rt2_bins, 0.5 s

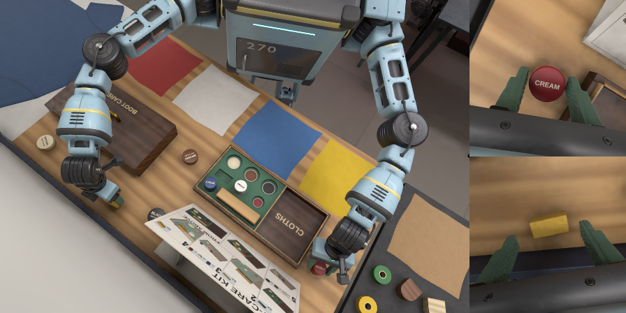R 602 -437 71, -1 -1 -100, 34 94 -1, 78. L 697 239 35, 33 -5 -94, -16 -99 0, 48. Base. Camera 813 -58 969, -42 -2 -91, -17 98 6

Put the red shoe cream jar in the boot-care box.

0 128 128 128 128 128 128 75 128 128 128 128 128 128 172 128 128 128
